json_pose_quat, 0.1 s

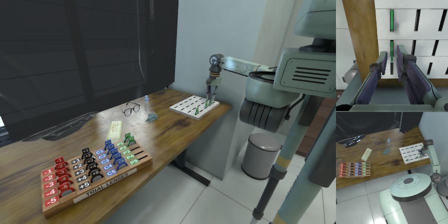R 534 -469 72, 0 0 -100, 99 -11 0, 18. Base. Camera 237 523 451, 49 -75 -44, -83 -55 2
{"arm": {"position": [0.534, -0.469, 0.072], "rotation": [0.002, 0.744, 0.668, 0.001], "gripper": 0.018}, "base": [0.000, 0.000, 0.000]}

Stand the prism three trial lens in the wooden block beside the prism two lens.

{"arm": {"position": [0.534, -0.468, 0.065], "gripper": 0.000}}
